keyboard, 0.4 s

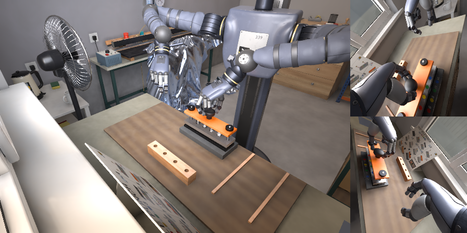R -48 415 822, 0 100 -1, -10 -1 -100, 36, tips 15 21 125, 24 72 125, 6 72 125, -10 40 66, -22 40 59. L 127 440 675, 1 100 0, 100 -1 8, 35, tips 16 -21 124, 24 -71 126, 6 -71 125, -10 -41 63, -22 -40 57. Base. Camera 596, -1 57 82, 100 1 0

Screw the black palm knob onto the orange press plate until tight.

L> r1 w1 e28 x15 thumb 0 -1 1 ring 0 0 -1 little 1 0 -2
